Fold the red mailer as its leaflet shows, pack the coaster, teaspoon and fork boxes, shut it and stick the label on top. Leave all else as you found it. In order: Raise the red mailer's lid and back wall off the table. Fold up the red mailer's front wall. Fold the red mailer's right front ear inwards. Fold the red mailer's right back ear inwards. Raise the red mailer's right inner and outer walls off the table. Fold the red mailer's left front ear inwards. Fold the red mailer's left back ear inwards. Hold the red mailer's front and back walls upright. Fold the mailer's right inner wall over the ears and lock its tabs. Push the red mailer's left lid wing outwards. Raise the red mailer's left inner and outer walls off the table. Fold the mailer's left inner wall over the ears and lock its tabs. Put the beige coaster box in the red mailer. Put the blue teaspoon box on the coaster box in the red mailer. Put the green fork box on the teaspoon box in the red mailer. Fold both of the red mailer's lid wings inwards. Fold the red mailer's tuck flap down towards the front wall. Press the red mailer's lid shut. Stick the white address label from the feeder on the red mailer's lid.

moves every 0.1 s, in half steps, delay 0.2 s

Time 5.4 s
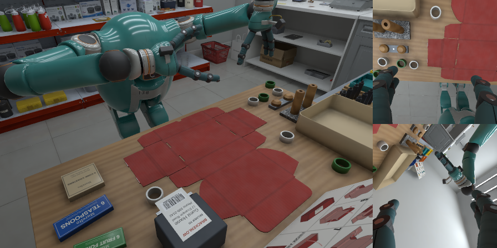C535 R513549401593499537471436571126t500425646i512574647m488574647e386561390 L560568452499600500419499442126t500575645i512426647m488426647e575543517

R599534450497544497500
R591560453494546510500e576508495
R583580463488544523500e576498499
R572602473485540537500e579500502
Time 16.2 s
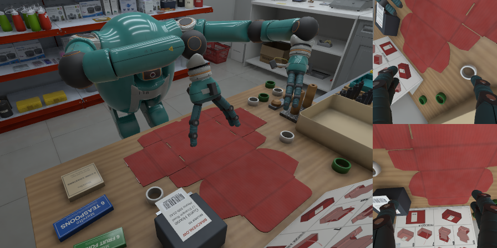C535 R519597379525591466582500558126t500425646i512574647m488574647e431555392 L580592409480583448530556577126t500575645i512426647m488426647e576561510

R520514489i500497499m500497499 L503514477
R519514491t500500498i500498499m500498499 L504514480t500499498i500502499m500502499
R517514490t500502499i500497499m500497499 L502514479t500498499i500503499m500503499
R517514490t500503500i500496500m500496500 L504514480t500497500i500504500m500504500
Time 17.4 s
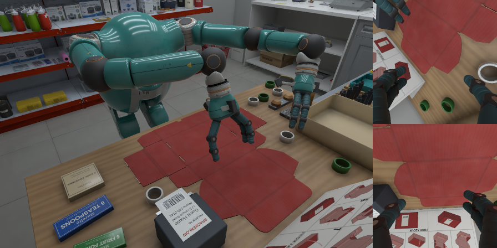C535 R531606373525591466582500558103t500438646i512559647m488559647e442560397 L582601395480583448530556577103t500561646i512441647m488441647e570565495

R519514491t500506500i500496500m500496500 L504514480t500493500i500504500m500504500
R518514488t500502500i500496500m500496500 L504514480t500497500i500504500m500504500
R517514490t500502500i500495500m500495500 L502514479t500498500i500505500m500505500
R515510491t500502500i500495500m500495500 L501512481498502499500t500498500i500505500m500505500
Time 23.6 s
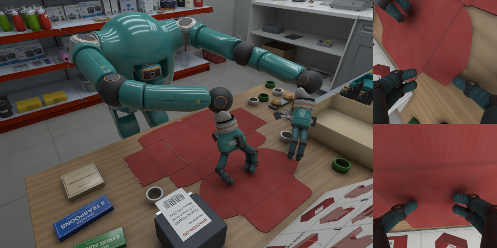C535 R538631369527590467581497558059t500461637i512537637m488538638e449574401 L583625386479583448531556577061t500540637i512462638m488462638e558576480

L493508491t500499500
L489508489
Ri500516505 L489508489
Ri500517505 L489508489t500498500
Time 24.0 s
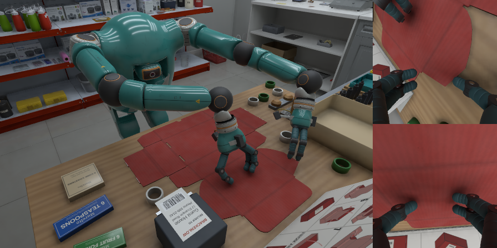C535 R538630369527590467581497558059t500461637i512537638m488538638e449574401 L583625386480583448531556577060t500540637i512462638m488462638e558576480

hold
L489506489t500497500
Ri500518505 L489502489
L489498491t500496500
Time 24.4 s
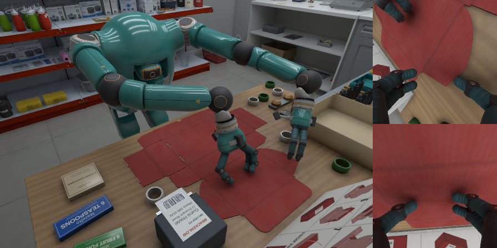C535 R538630369527590467581497558058t500461637i512536638m488538638e449574401 L583625386481583448532555577061t500541637i512462638m488462638e558576480

Ri500518504 L490494492t500495500
R500534500i500519504 L491490490t500493500
L491484490
L488480488t500491499
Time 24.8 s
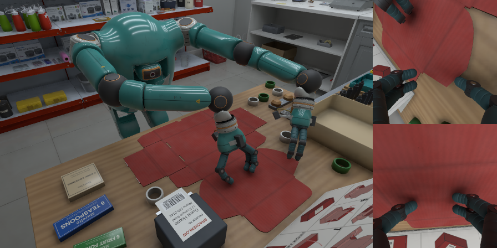C535 R538630369527590467581497558059t500461637i512537638m488538638e448574401 L583624386480583448532555577063t500542638i512462638m488462638e558575480

L486478486
L483478484t500490498
Ri500519504 L480478481
L476480479t500489498
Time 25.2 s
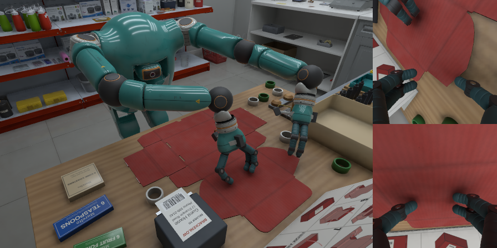C535 R538630369527590467581497558059t500461637i512537638m488538638e449574401 L582620385480583448532555577063t500543638i512462638m488462638e558573480

L475484477t500489498
L475488477t500490498
L477494477
Ri500519504 L491500485
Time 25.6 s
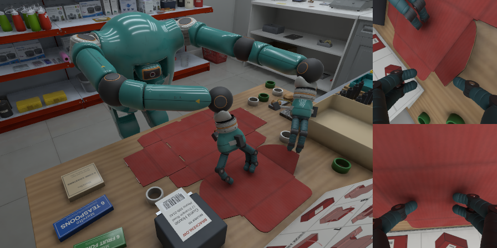C535 R538630369527590466581497558059t500461637i512538638m488538638e449574401 L580615384481584449532555577060t500539636i512462638m488462638e557571479

L508506497t500499502
L525512508t500504502
L531518515t500507502
L521518511t500506501
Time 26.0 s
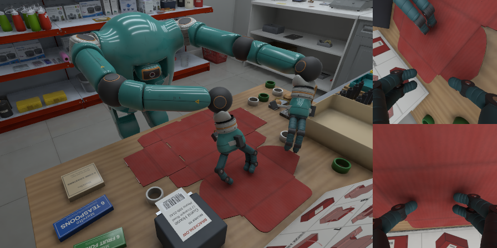C535 R537630369527590467581497558060t500461637i512539638m488538638e448574401 L577613382479583448531556577052t500531635i512462638m488462638e556570478

hold
Ri500517505 Lt500502500
hold
hold
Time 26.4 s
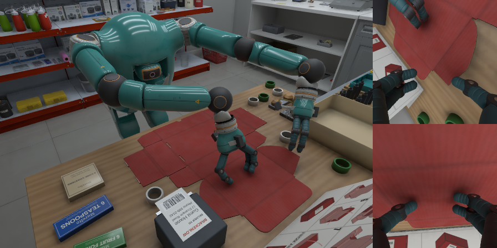C535 R537630369527590467581497558060t500461637i512539638m488538638e448574401 L581615385479583448531556577059t500538637i512462638m488462638e558571480

hold
L505504498
L506506496
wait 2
L503504497
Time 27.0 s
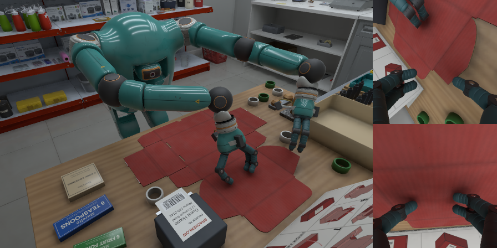C535 R538630369527590467581497558059t500461637i512538638m488538638e449574401 L582616385479583448531556577060t500539637i512462638m488462638e558571480

hold
R501528503 L503506497
R495494513494500504500 L504510500497502503500
R489458528490500502500t500499501i500519505m500501501 L507514503494504504500
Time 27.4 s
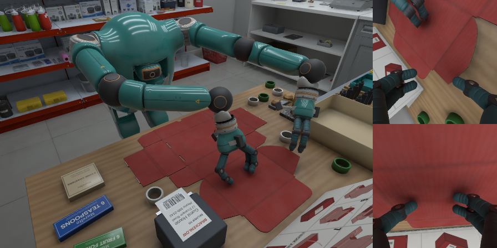C535 R538630369527590467581497558059t500461637i512538638m488538638e449574401 L582616384479583448531556577060t500539637i512462638m488462638e557571479

R475452550486500498500i500509501 L508514508492504503500
R459468572482500492500i500490498 L503510508492504503500
R448492584481500488500t500499501i500485497m500500501 L503512508494504504500
R444496594479500487500i500487498m500500501e456500480 L504514506492504503500
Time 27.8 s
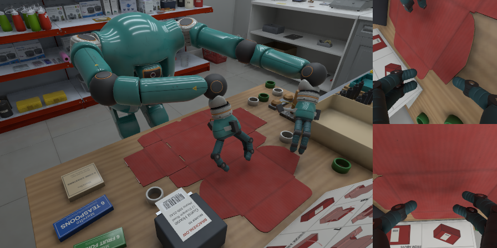C535 R534623377528587460581500558069t500460638i512555643m488539639e444571397 L583618385476580445531560573060t500539637i512462638m488462638e560574482

R439498600478500486500t500499502i500494500m500501502e470500488 L505516509492504503500
R440496603478500486500m500501501 L505514509491506505500
R438496602478500484500i500500501m500501501 L502514505491506505500
R438500602478500484500t500499501 L500520504491506505500
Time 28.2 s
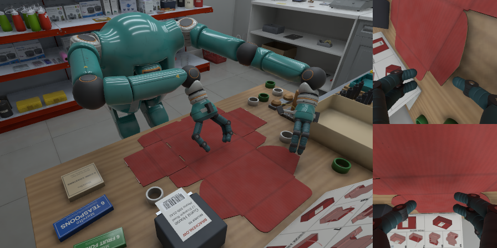C535 R522621397537576446581501559064t500459640i512540641m488540641e434571393 L584620387472576441532565569060t500539637i512462638m488462638e562577485

R441502601478500486500t500499501i500501501m500501501e540522519 L499516502
R445512596478500486500m500501501e559518531 L491510496497502501500
R456526575483502489500i500500501e561504532 L484506491
R476542538m500500501e544496525 L483504489
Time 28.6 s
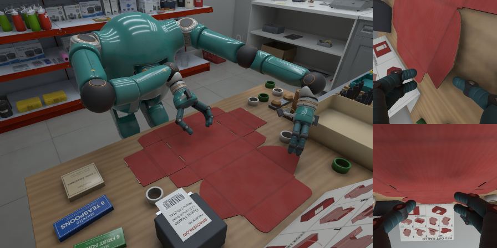C535 R509620419546561435581502559066t500458641i512541642m488541642e438575395 L584623387468572438533569564060t500539637i512462638m488462638e562580486

R492542510497500501500e520496510 L487504490
R498524499499500502500e508498506
Re502498501
hold
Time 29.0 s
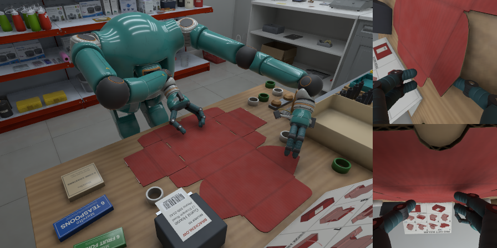C535 R504627426548555431581502559066t500458641i512541643m488541643e447576400 L581624385468572438533569564059t500538637i512462638m488462638e561581486

hold
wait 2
L497500503
Lt500501501
hold
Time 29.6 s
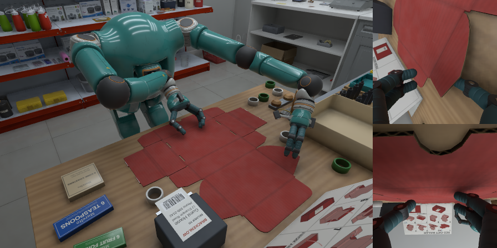C535 R504627426548555431581502558066t500458641i512541643m488541643e447575400 L580624385468572438533569564059t500538637i512462638m488462638e561581485

Lt500501500
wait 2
R500504500
R500510500 Lt500501500
R500514500
R500518500
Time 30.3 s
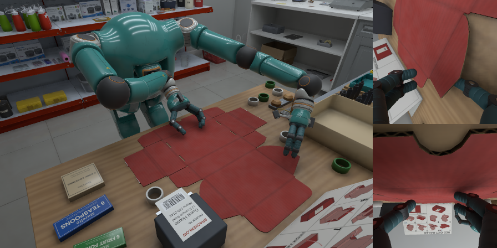C535 R504627426548555431581502558066t500458641i512541642m488541643e447576400 L580624386468572438533569564059t500539637i512462638m488462638e562581486

R498520499
R498520499i500502501
R496520498i500503502
Ri500504502
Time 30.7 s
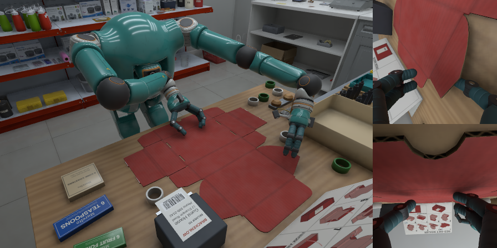C535 R505628426549554432581500558065t500458641i512539641m488541643e447577400 L580624386468572438533569564060t500539637i512462638m488462638e562581486

hold
Ri500505502
Ri500505503
R498522499 L488496502491498505500
Ri500506503 L471488507481494509500e543532570
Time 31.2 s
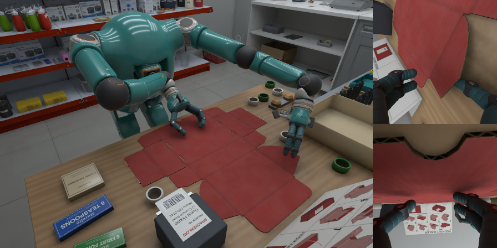C535 R504628426549554432581499558065t500458641i512539641m488541643e446577400 L580624386468572438533569564060t500539637i512462638m488462638e562582486

L462484513475492513500
Ri500507503 L457476510474502511500
Ri500508503 L455464505472528499500t500499500
L456456508468552483500
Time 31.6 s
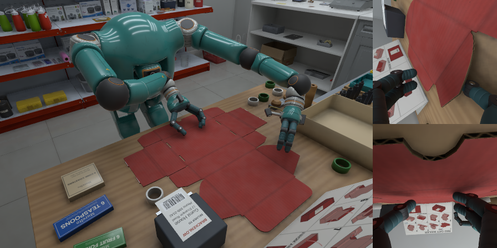C535 R505628426550554432581498558065t500458641i512538642m488541643e446577400 L573621387466561428526579555061t500540637i512462638m488462638e568587498

Ri500509503 L460458523461562464500
Ri500510503 L466460536453562452500t500497500
L469462543450562449500t500496500
Ri500511503 L469464543451558451500t500495500e511504526
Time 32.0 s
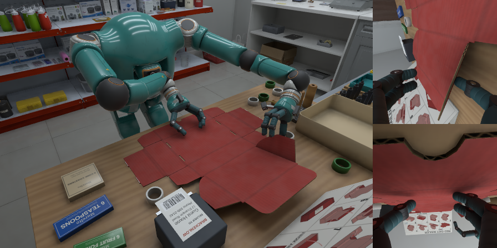C535 R504628426550554432581498558065t500458641i512538642m488541643e446577400 L565611391450550430556581518062t500541637i512462638m488462638e569591502

L471470544457548458500
L472474547463538465500t500494499
Ri500512502 L472478547464534468500t500493499
L470480552463534465500
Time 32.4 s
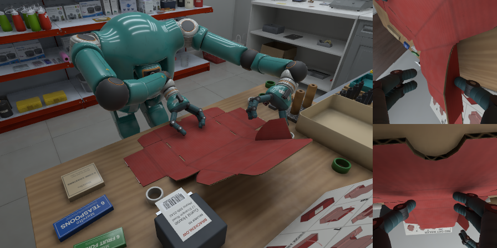C535 R504628426550554432581498558065t500458641i512539642m488541643e446577400 L558604401441546434578554468063t500542638i512462638m488462638e572592508

Ri500513502 L458482569459536459500t500493499
L445486585459534459500t500493499e514512586
Ri500513502 L435492594475522477500t500493499
Ri500514502 L431502593t500493499
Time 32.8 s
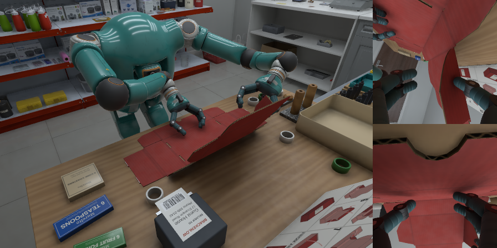C535 R504628426550554432581498558065t500458641i512539642m488541643e446577400 L551599415438545435577517438061t500540637i512462638m488462638e574595520

L430522590500504500500
L435540583e495508591
Ri500515502 L444552572t500497500e489510578
L456552553e487512557
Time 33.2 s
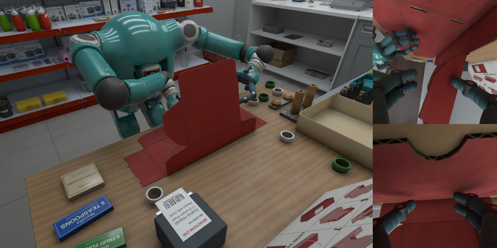C535 R504628426550554432581498558065t500458641i512539642m488541643e446577400 L537600435438545435574506434057t500536636i512462638m488462638e576597541

L474532526t500499501
Ri500516502 L497504497t500500501
L523472460
L547452429t500500501
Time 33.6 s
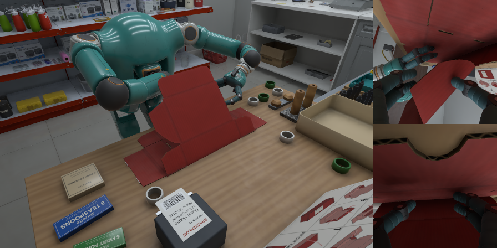C535 R504628426550554432581499558065t500458641i512539642m488541643e446577399 L530608445438545435574507433057t500536636i512462638m488462638e574598555

Ri500517502 L560456408t500501501
L566474399504500502500t500502501
L567494396507498505500t500502501e497492393
L565510395515490515500t500502501e491488392
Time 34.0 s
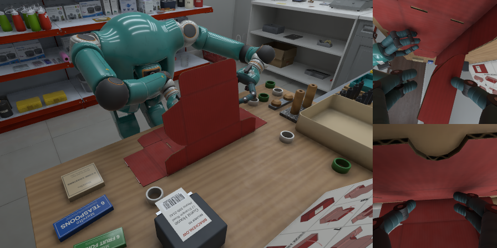C535 R504628426550554432581499558065t500458641i512540642m488541643e446577400 L540599430437544436574507433057t500536637i512462638m488462638e576597541

Ri500517501 L558522396536476534500e485486396
Ri500517501 L559526416544470544500e484482413
Ri500517501 L567520469533478531500
L577514517516488513500
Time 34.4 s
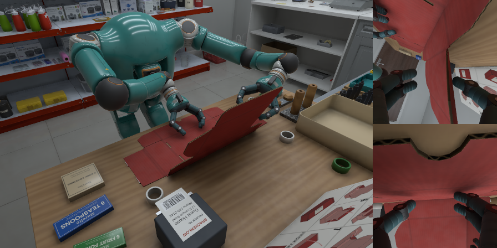C535 R504628426550554432581498558066t500458641i512541642m488541643e446577400 L553600409437544437577532445059t500539638i512462638m488462638e574595518

L582510538508492506500
L570508535507494505500
L540504519503498503500
Ri500517502 L514504504
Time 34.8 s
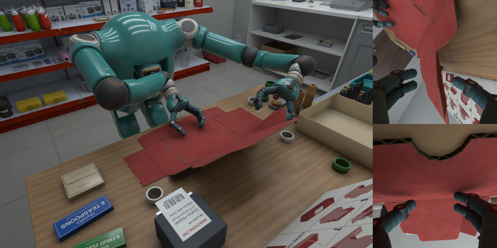C535 R504628426549554432581499558066t500458641i512541642m488541643e446577400 L569602413437545436577547457060t500539638i512462638m488462638e574592515

hold
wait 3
L503504497
Ri500518502 L504504495
hold
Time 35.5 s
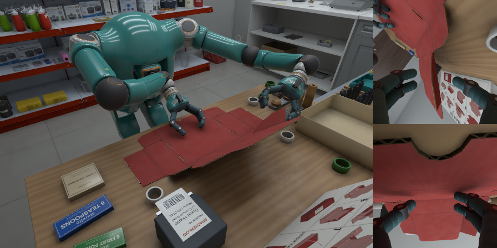C535 R504628426550554432581499558066t500458641i512541642m488541643e446577400 L572603414437545436577548457060t500539638i512462638m488462638e575591516

hold
R501496509501500509500e513488505 L492496518523484492500t500499499i500501499m500501499
R499472519504504506500i500517501m500499499e526460511 L479492539544468483500t500498499i500502500m500502500
R504462528512510498500i500509499e531452515 L475488550552464480500t500494498i500504499m500504499
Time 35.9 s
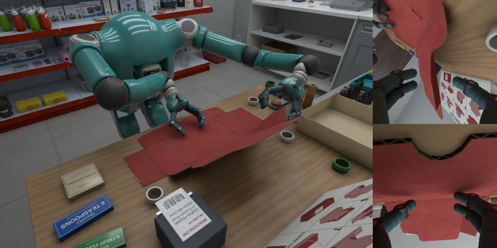C535 R504628426550554432581499558066t500458641i512541642m488541643e446577400 L572603414437545436577548457060t500539638i512462638m488462638e574591515

R507470531523516492500t500501499i500494502e522464514 L471488549552464480500t500499499i500501500m500501500
R510484528528520490500t500501500i500489501e519474512 L468492541553464481500t500497499i500503499m500503499
R513490527529520488500t500505500i500491503m500497500e515480511 L466498536553464481500t500497499i500503499m500503499
R513494527529518488500t500500499m500500499e511484509 L465506527546468484500t500498501i500502500m500502500
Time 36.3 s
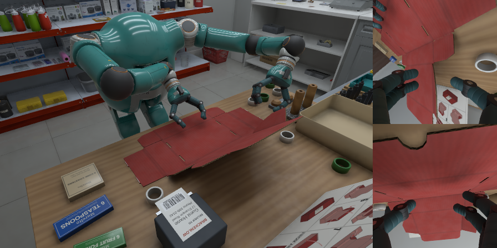C535 R504622432546560435585492552072t500458641i512555644m488540642e451569402 L568601424460573445589545495053t500535636i512465638m488465638e580579527

R513494527530518486500t500500499i500492497m500501500e507482505 L466512514536474487500t500504504i500496504m500496504
R513496527529518488500t500502500i500492499m500498500e508484508 L466518503528482490500t500509506i500493505m500493505
R513494527529518488500t500500499i500498499m500500499e509480510 L469518496520488493500t500506503i500493504m500493504
R512496529529518488500t500500501i500499500m500499500e505480504 L470520494518490494500t500507506i500495505m500495505
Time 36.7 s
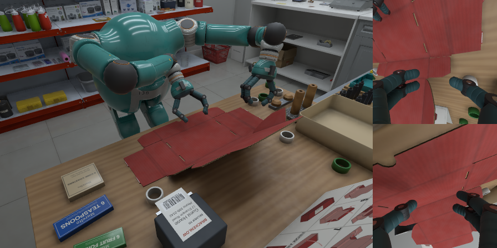C535 R507620438543570442590474535065t500460640i512545646m488539641e453565404 L561603430482592466591529530051t500534637i512466638m488466638e579570521

R513496527530518486500t500504500i500496499m500497499e501484503 L470520494516490494500t500502502i500497503m500497503
R513496527530518486500t500500501i500500499m500499500e501496503 L470518494515488495500t500506504i500495504m500495504
R511496526529518488500t500503500i500498500m500497499 L472520495515488495500t500501501i500499502m500499502
R513496527529518488500t500498499i500502500m500501500 L472520495516490494500t500506502i500495502m500495502
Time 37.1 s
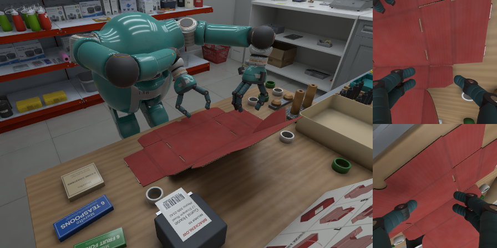C535 R510619444542577452590460515061t500461641i512540644m488538641e455561405 L554607429489597478589519541069t500543644i512457644m488457644e577569512

R513496527530518486500t500502500i500498500m500498500 L472520495516490494500t500506501i500495501m500495501
R511496526530518486500t500497498i500500495m500502498 L472520495515490495500t500507500i500494500m500494500
R510498528529520488500t500500501i500500499m500500499 L472526495515490495500t500503500
R509506530529518488500t500506499i500496500m500496499 L473542493513490495500t500504500i500495500m500495500
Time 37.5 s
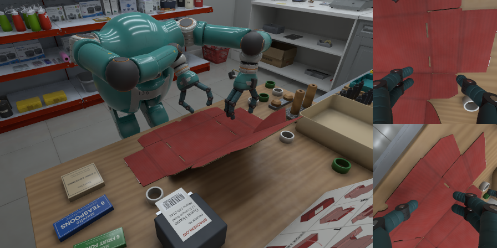C535 R512618450544582463586450493059t500462640i512539644m488537641e454564404 L548611428495599489586510550080t500549646i512452647m488452647e574570504

R507514531527516487500t500500498i500501500m500501500 L476556495513490495500
R498530525516512492500t500503499i500496498m500497499 L486560498t500503500e489520485
R492538520508506497500t500507499i500493498m500494499 L494550500
R495526513t500497500i500501497m500502499 L500530500500500500500
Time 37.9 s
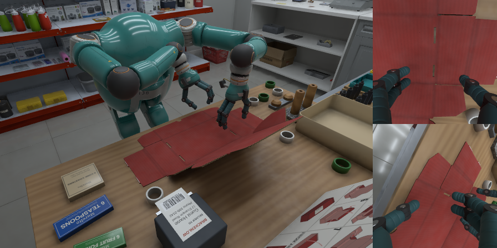C535 R514619457547584475579447470054t500465639i512537643m488535639e454572404 L543620427499600499582501558090t500554646i512447647m488447647e570573496

R498510504t500497500i500503500m500502500
Rt500500499i500501500m500500499
Rt500497498i500502498m500503499
Rm500503500
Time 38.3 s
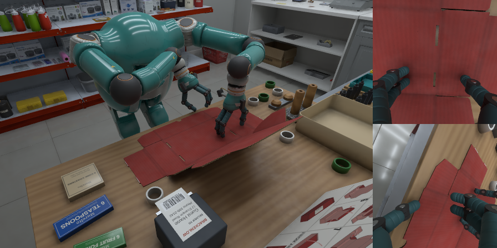C535 R513625460548585476577447466054t500464639i512536640m488535639e455576405 L542627427500600501581500558092t500555646i512446647m488446647e569575496

hold
Rt500498500 L499498502
hold
L499498502
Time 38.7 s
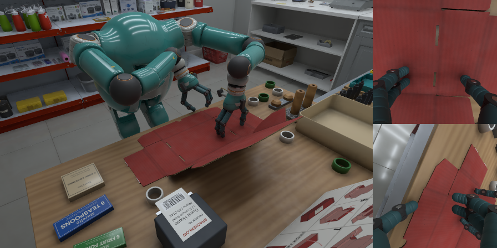C535 R513625460548585476577447466058t500462637i512537638m488537638e455576405 L542627427500600500581500558092t500555646i512446647m488446647e569575496

hold
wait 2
L500504500
L500510500
L498514499
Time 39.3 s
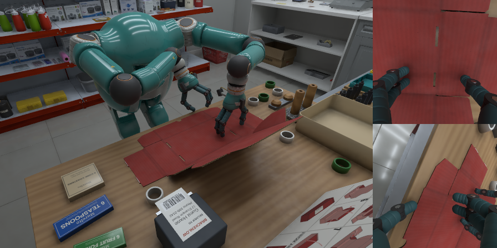C535 R513625460548585476577447466059t500461637i512538638m488537638e455576405 L542626427500600500581500558092t500555646i512446647m488446647e570575496

L498514499
L500516500
L500522500
L500524500m500499499
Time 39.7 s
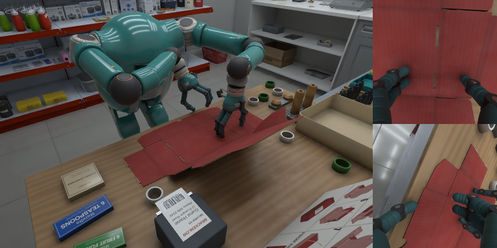C535 R513625460548585476577447466059t500461637i512538638m488537638e455576405 L542628427499600500581501558092t500555646i512447647m488447647e570576496

Lm500498499
Li500498500
Lt500499501i500497500m500499500
Lt500498501
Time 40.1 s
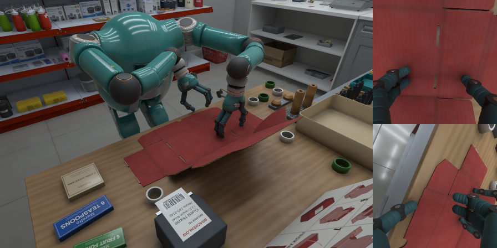C535 R513625460548585476577447466059t500461637i512538638m488537638e454576405 L541628427499600499581501558093t500556645i512447646m488446646e570576496

R501504498 L502526501
R501508498 L502530501
R501512498 L502532501i500496501
R503512497 L502536501m500501501
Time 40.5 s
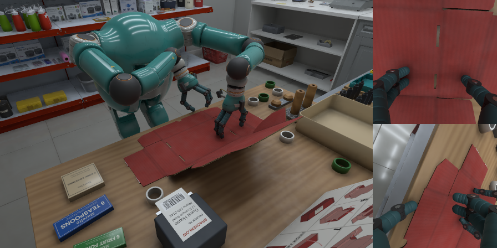C535 R513625460548585476577447466059t500461637i512538638m488537638e454576405 L541628427500600500581500558093t500556645i512447646m488445646e569576496

R503512497 Lt500497501
R502500496 Li500495501
Rt500498501
hold
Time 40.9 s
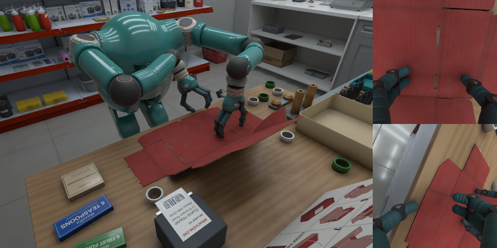C535 R513627460548585476577447466057t500463636i512538638m488537638e454578405 L541628427500600499581501558093t500557645i512447646m488446646e569576496

R503502497 Lt500496501i500494501
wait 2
R504502495 Li500494501
R508502492 Lt500496501i500493501
R509502489
R510502487 Li500493500
